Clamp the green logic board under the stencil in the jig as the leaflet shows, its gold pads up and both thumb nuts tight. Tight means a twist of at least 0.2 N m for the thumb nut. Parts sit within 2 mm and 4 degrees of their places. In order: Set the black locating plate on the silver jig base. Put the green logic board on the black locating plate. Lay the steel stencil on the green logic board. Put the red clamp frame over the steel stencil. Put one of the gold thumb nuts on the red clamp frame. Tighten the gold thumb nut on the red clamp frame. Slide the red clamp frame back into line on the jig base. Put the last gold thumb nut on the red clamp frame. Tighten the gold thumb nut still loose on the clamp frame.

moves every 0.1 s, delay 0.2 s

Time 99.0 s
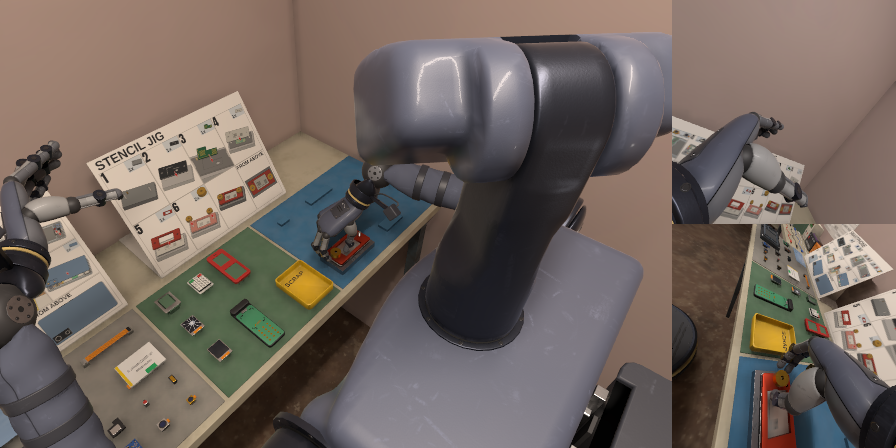C544 R498695427500600501412501453034t515522624i524571625m506571626r490540565l478539560e590646405 L409597375549509587582529450096t515512623i521394624m504394625r487393622l472396602e436662280

R499499500499449500500
R499499500500462499500t500504500i500496500m500494500
R500499500500481499500t500504500i500496500
R501500499500499499500t500501500i500501500m500499499
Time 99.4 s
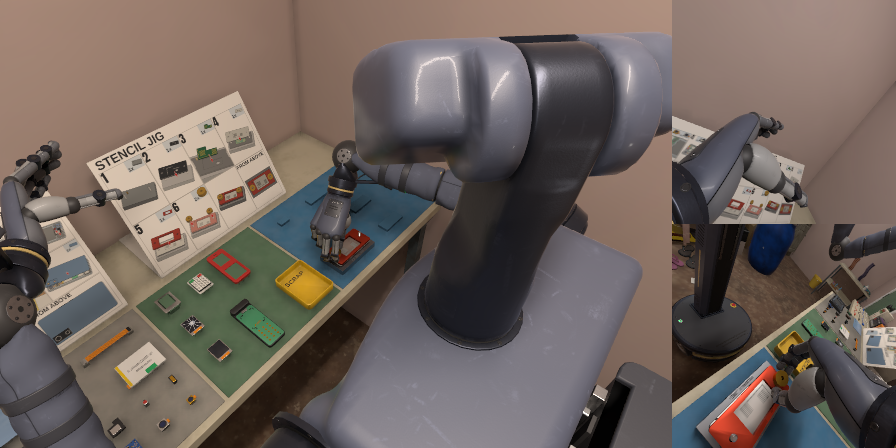C544 R497695427499600500469500405025t515527624i524567625m506566626r490540566l478539560e572645414 L409597375549509587582529450096t515512623i521394624m504394625r487393622l472396602e436662280

R501500500500513500500t500506498i499498499m500496498r500500499l501500499
R501500500500530500500t501510497i499496499m500494498r500500497l501500497
R501500500500545500500t501512496i499494498m500493497
R501500499500552500500t503516495i499492498m500492497r500500497l501500497
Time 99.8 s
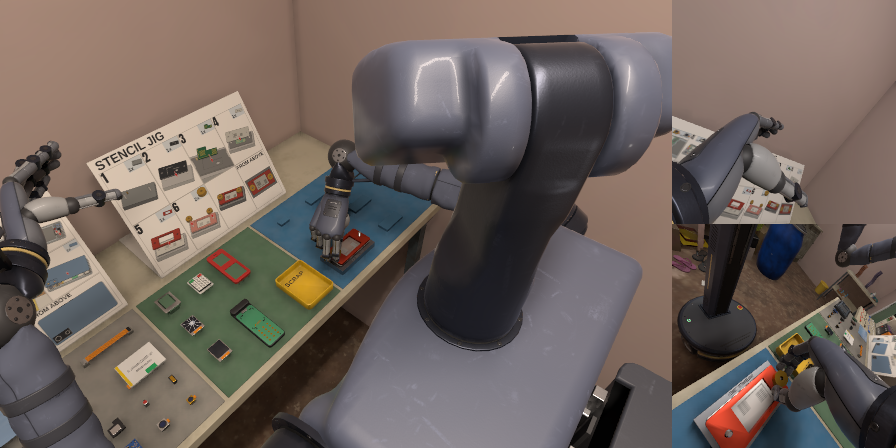C544 R497695427500600500463500407020t515530624i523566625m506564625r490540565l479539559e570645414 L409597375549509587582529450096t515512623i521394624m504394625r487393622l472396602e436662280

R501500499500554500500t503518494i499491497m500491496r500500497l501500497e544500479
R501499499500553500500
R500499498500552501500i499490497m499490496r500500497l500500498e527514470
R500499498500552501500i498491498l500500498e515527462
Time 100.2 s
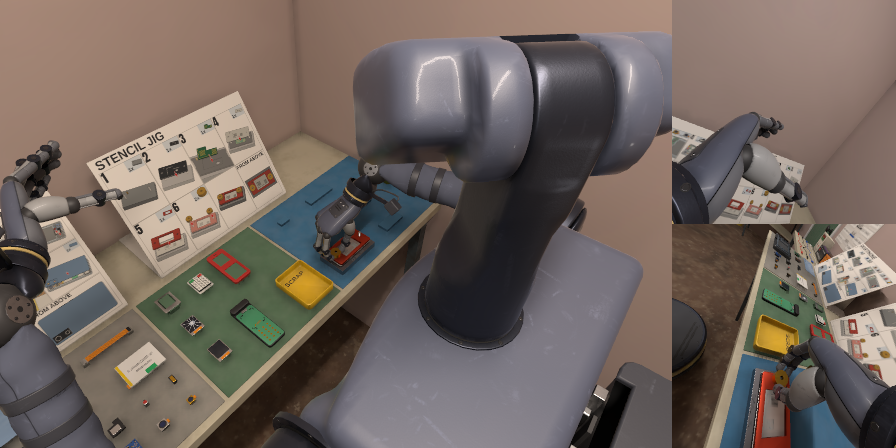C544 R498695427501600500408501461017t514532623i524565624m506563625r491540561l479539555e587646407 L409597375549509586582529450096t515512623i521394624m504394625r487393622l472396602e436662280

R500499499500552501500t504517495m499491497r500501497l500501498
R499499499501552500500t504515495i498492498m500492497l500501498e489537458
R499499499501554499500t504514496i499492498m500493498
R499499499501555500500t503512496i499493498m500494498r499501499l500501499
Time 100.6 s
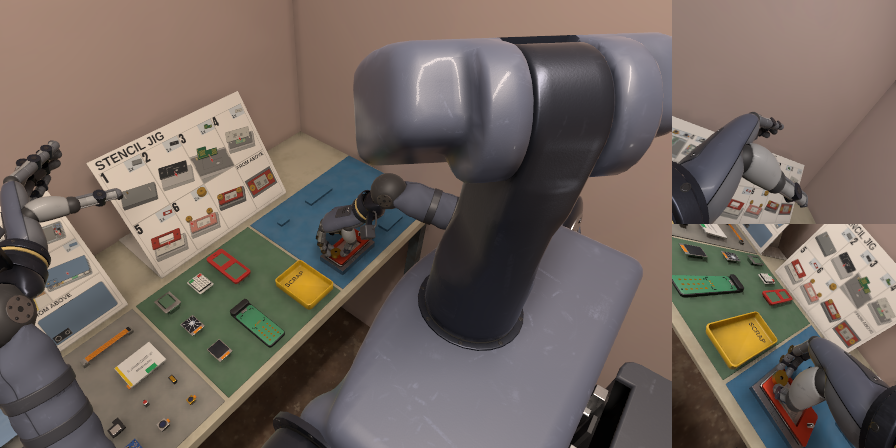C544 R498695427500600499407500537017t514532623i523565625m505562625r491540558l479540553e595654393 L409597375549509586582529450096t515512623i521394624m504394625r487393622l472396602e436662280

R498499500501555500500t502511497
R498499500500553500500t502511497i499494498m500495498r499501499l500501499
R498499500500549499500t502510497m500496498r500502499l500501499
R498499500500536499500i499496499m500497499
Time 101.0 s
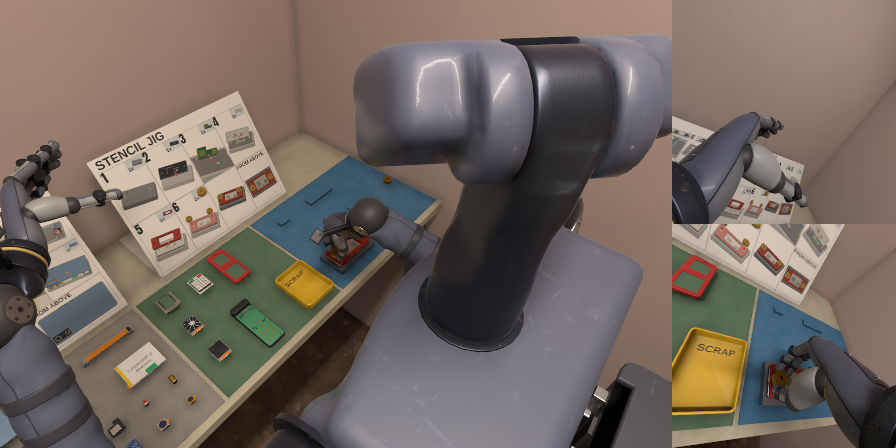C544 R498695426499600500464500593017t515531624i524564625m506562625r490541557l479541552e580672374 L409597375549509587582529450096t515512623i521394624m504394625r487393622l472396602e436662280

R499499500501517499500t502510498
hold
R499499500500501500500t503510497
Rt503510497
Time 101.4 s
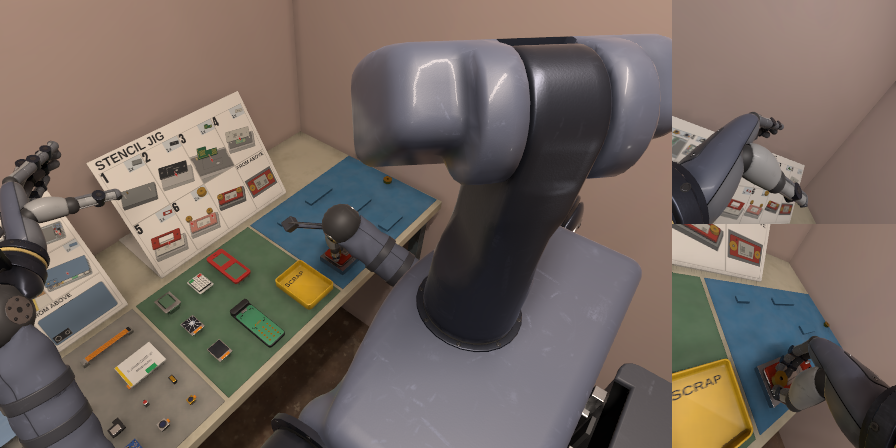C544 R498695426500600500506500600018t514530624i523565625m505562625r490543556l478542551e563677366 L408597375549509587582529450096t515512623i521394624m504394625r487393622l472396602e436662280

R499500500500499500500t501505499i500498499m500498499
R499500500500497500500t500500501i500499500m500499500
R500500500500493500500t500498500i500502500m500502500
R500500500500486500500t500497500i500503500m500503500
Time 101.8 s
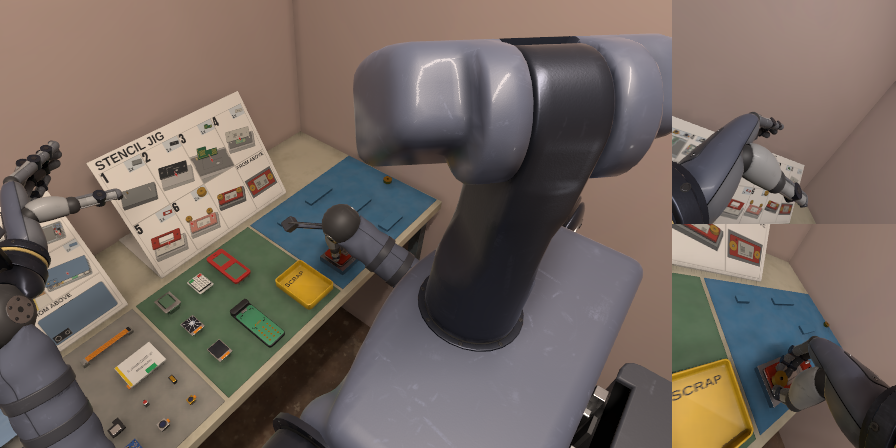C544 R497695426500600500505500600019t514530624i523565625m505562625r490543556l478542551e562677366 L409597375549509587582529450096t515512623i521394624m504394625r487393622l472396602e436662280

R500500500500474500500t500497500i500504500m500504500
R500500500500460500500t500495500i500505500m500507500r500499502l500499501e545484522
R501500500500452500500t501495500i500503500m500507500r500497503l501498505
R502500500500449501500m501504500r500498506l500499504
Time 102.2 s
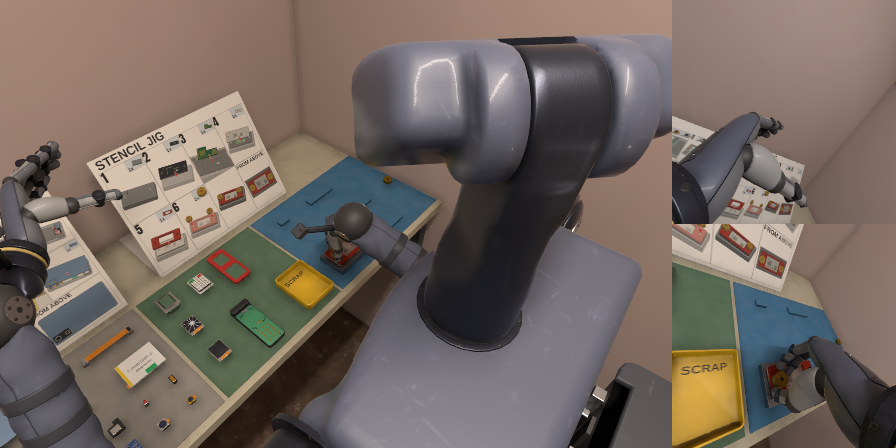C544 R497695426501600500474500597026t514527624i523568625m505566625r490543556l478542551e569676368 L408597375549509587582529450096t515512623i521394624m504394625r487393622l472396602e436662280

R501500500499448501500r500499504l501498504
R500500501499448500500l500499504
R500499501500449501500r500500502l501499504e520458545
R501499501499449501500r500500502e506466539
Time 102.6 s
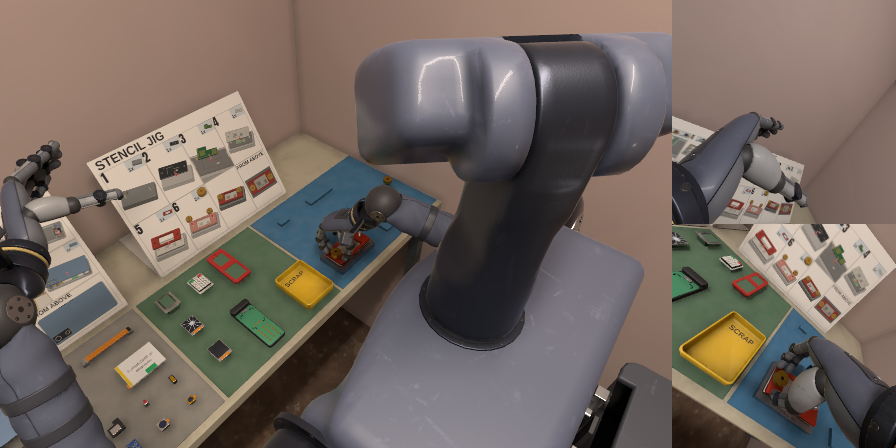C544 R498695426501600500413501550034t515522624i523571625m506571625r490540561l479539556e590662384 L409597375549509587582529450096t515512623i521394624m504394625r487393622l472396602e436662280

R501499501499449501500r500500502
R500499502499449501500r500500502e478488527
R500500502499448500500r500500502
R499500500499448500500r500500502
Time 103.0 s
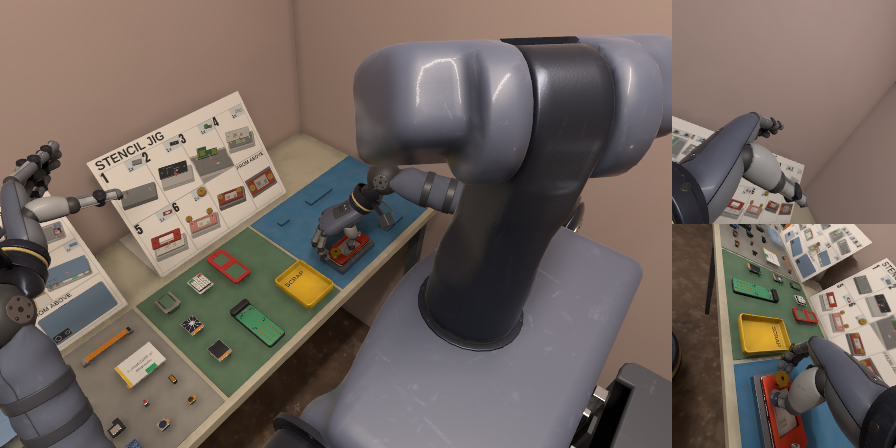C544 R498695427501600501403501475034t515522624i523571625m506571625r490540564l479539559e593647402 L409597375549509587582529450096t515512623i521394624m504394625r487393622l472396602e436662280

R499499500500448501500t500505500i500497500m500495500
R500499500500448500500
R500499500499459499500t500505500i500497501m500495500
R499499500499477499500t500504500i500497501m500495500
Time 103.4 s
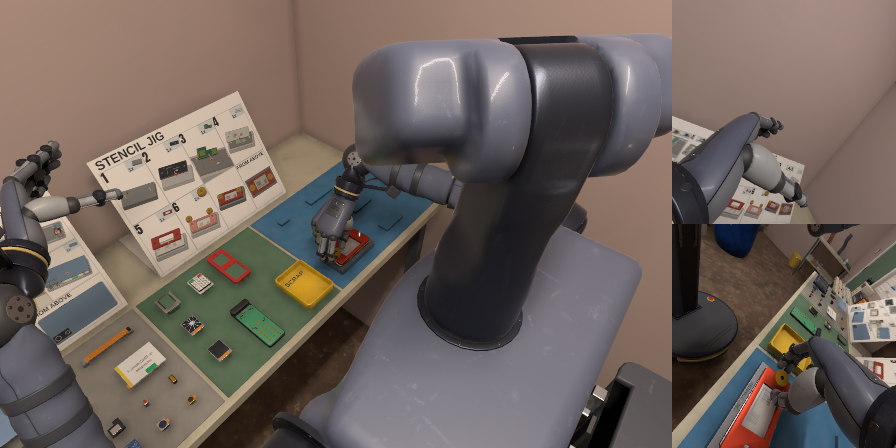C544 R498695427499600501442500419032t515523624i523570625m506570625r490540566l479539559e578646411 L409597375549509587582529450096t515512623i521394624m504394625r487393622l472396602e436662280

R500500500500496500500t500504500i500496500
R501500500500511500500t500503499i500498499m500498499
R501500500500526499500t501509498i500496499m500496498r500500498l500501498
R501500499500542499500t502512496i499495498m500493497r500500497l500500497
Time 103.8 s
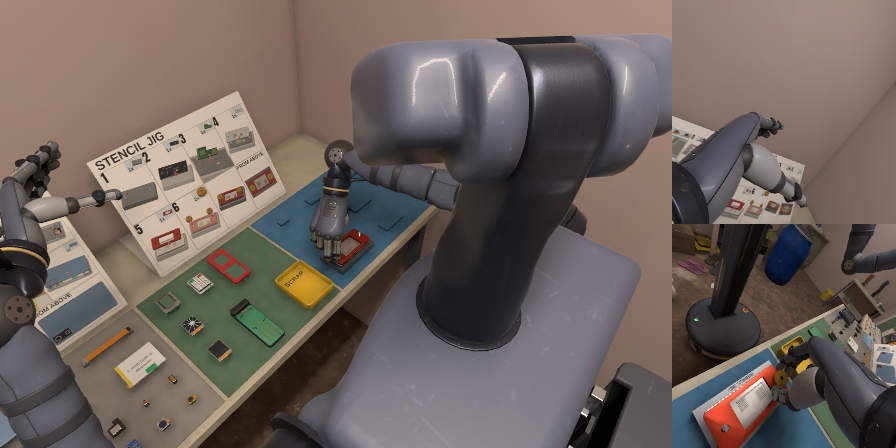C544 R497695427499600500473500404021t515529624i523565626m506564626r490540566l479539559e568645414 L408597375549509587582529450096t515512623i521394624m504394625r487393622l472396602e436662280

R501500499500551500500t502514496i499494498m499492497l501500497
R501500499500554501500t503514496i499494498r500500497l501500497
R501499499501554500500t503515495i499493498m499492497r500500497e541500478
R500499498500552500500l500500498e530508473
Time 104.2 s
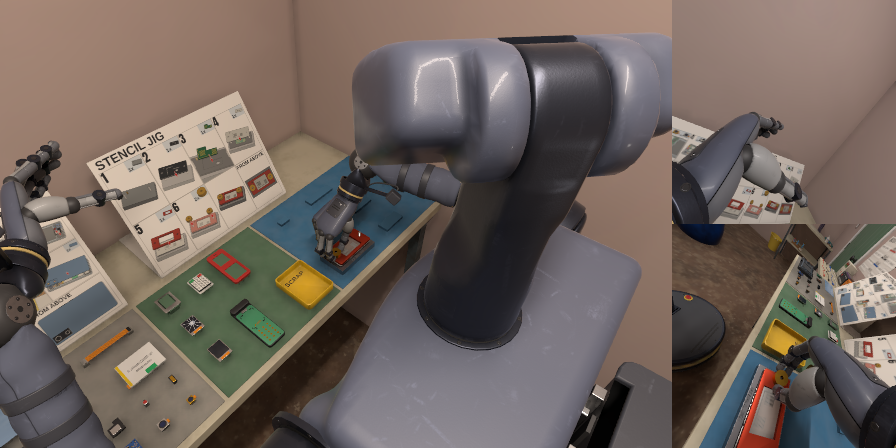C544 R498695427501600500421500439018t514531624i523564625m506563625r490540563l479539556e582646410 L409597375549509586582529450096t515512623i521394624m504394625r487393622l472396602e436662280

R499499498500552501500r500500497l500500498e518522464
R499499499500552501500l500500498e505532459
R499499499501552500500
R499499499501553500500t502515496r499501498l500501499e477541455
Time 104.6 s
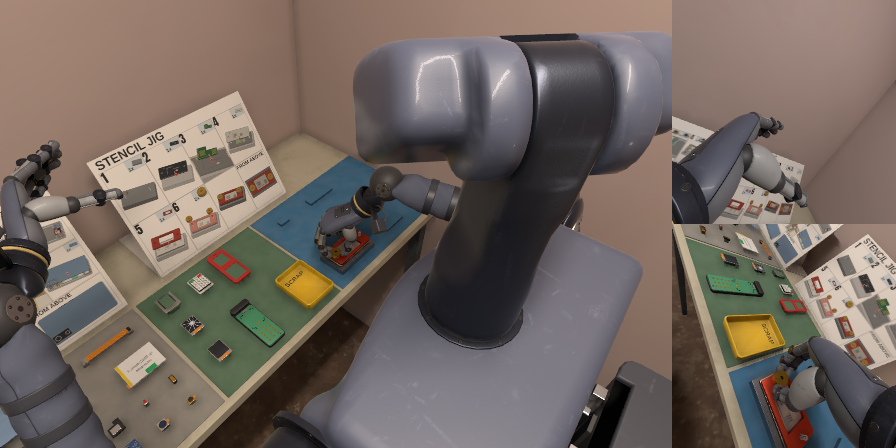C544 R498696427500600500401500514018t515531623i523564625m506563625r491540559l479539553e595650398 L409597375549509586582529450096t515512623i521394624m504394625r487393622l472396602e436662280

R499499499501555500500
R499499500500555500500
R498499500500553500500t502514496i499494499m500494498r500501499l500501499
R498499500501550499500
